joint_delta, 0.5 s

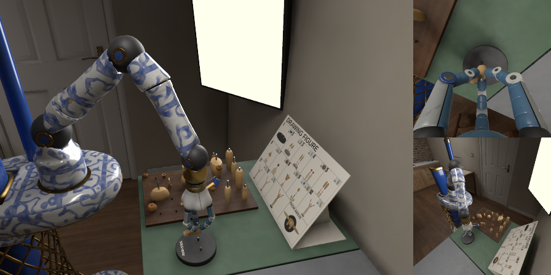R joints 12 42 -16 111 22 30 41, 453 -180 87, 0 0 -100, 11 -99 0, 12, tips 0 -14 146, 12 7 146, -12 6 145. Torso joints 588. Base. Camera 332 -933 828, 18 85 -49, 98 -21 -2

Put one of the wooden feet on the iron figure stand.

R509509511499495490477488t500509496i488492493m512494494 B500500500
